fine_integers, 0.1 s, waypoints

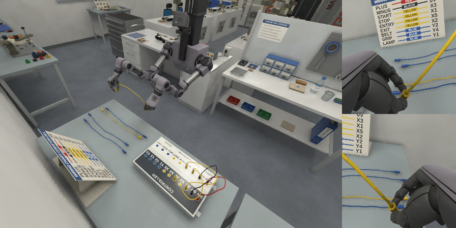R 706 -193 193, 9 35 -93, 93 -36 -4, 1, tips 13 35 124, 21 57 125, 5 45 63, -12 43 56, -28 40 51. L 676 157 192, 10 -34 -93, -93 -37 4, 1, tips 12 -34 124, 21 -56 125, 5 -45 63, -12 -43 56, -28 -40 51. Base. Camera 1210 816 936, -57 -46 -68, -67 74 6
70633,-19258,19285,-23683,-16173,-4112,108,1263,3523,12433,2136,5748,12511,500,4515,6289,-1175,4267,5599,-2772,4005,5108,67593,15664,19222,23855,-16101,4066,104,1223,-3447,12406,2124,-5616,12503,500,-4486,6293,-1178,-4306,5622,-2781,-4048,5104,0,0,0

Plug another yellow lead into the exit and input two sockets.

70206,-17675,22779,-22124,-14517,-5750,26,1524,4239,12230,2088,5217,12321,500,4487,6362,-1162,4271,5592,-2749,4013,5102,66713,11763,22742,22203,-14483,5810,0,1521,-4149,12206,2024,-4919,12255,500,-4482,6338,-1151,-4175,5779,-2749,-4012,5128,1,-26,8
